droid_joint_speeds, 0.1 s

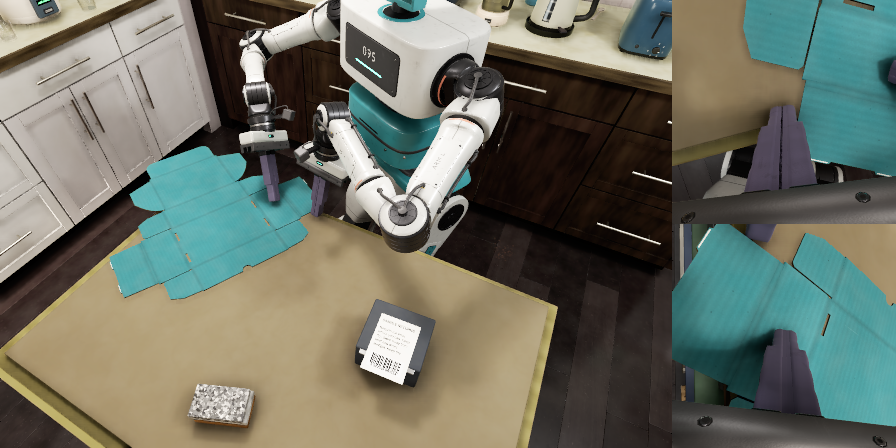R joints 53 47 -70 122 -115 54 -46, 410 -23 880, 22 62 -76, 85 27 46, 0. L joints 69 27 -84 129 61 -102 121, 337 74 874, 21 2 -98, 39 -92 6, 0. Torso joints 362. Base. Camera 675 717 1632, -35 -57 -75, -85 52 0

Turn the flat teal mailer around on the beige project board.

[-0.01, -0.03, -0.01, 0.04, -0.07, 0.02, 0.08, 1.00, 0.04, -0.02, -0.08, 0.08, 0.00, 0.02, 0.12, 0.96, 0.001, 0.000, 0.000, 0.00]
